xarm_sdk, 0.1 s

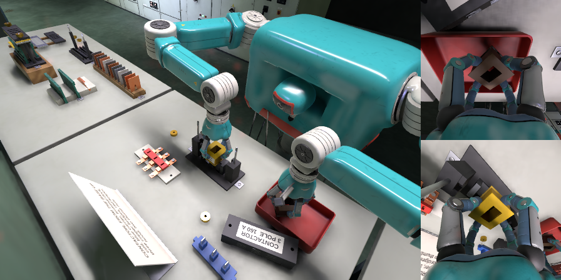R 355 -68 79, -1 -1 -100, -14 99 -1, 46, tips 0 -29 123, 31 0 123, 0 30 123, -32 0 123. L 303 176 52, 0 1 -100, 80 -61 -1, 50, tips 0 32 122, 29 0 122, 0 -32 123, -30 0 122. Base. Camera 670 288 588, -45 -55 -70, -79 61 3
right.set_servo_cartesian([355.0, -68.2, 78.7, -179.7, -0.4, -172.1])
right.set_gripper_position(309)
right.move_thumb(0.0, -29.0, 122.6)
right.move_index(30.8, 0.0, 123.0)
right.move_middle(0.0, 30.3, 123.1)
right.move_ring(-31.8, 0.0, 123.0)
left.set_servo_cartesian([303.3, 175.7, 51.7, -179.7, -0.2, 52.7])
left.set_gripper_position(337)
left.move_thumb(0.0, 31.6, 122.2)
left.move_index(29.1, 0.0, 122.4)
left.move_middle(0.0, -31.8, 122.6)
left.move_ring(-29.8, 0.0, 122.3)
base.move(0.0, 0.0, 0.0)

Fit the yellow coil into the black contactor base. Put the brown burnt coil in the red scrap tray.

right.set_servo_cartesian([354.8, -68.7, 74.3, -179.7, -0.4, -172.1])
right.set_gripper_position(210)
right.move_thumb(0.0, -21.9, 120.5)
right.move_index(17.0, 0.0, 119.1)
right.move_middle(0.0, 16.6, 118.8)
right.move_ring(-17.5, 0.0, 119.1)
left.set_servo_cartesian([302.7, 175.7, 46.3, -179.7, -0.1, 52.7])
left.set_gripper_position(236)
left.move_thumb(0.0, 25.7, 120.4)
left.move_index(18.2, 2.0, 118.6)
left.move_middle(1.0, -22.8, 119.7)
left.move_ring(-19.7, 2.0, 119.3)
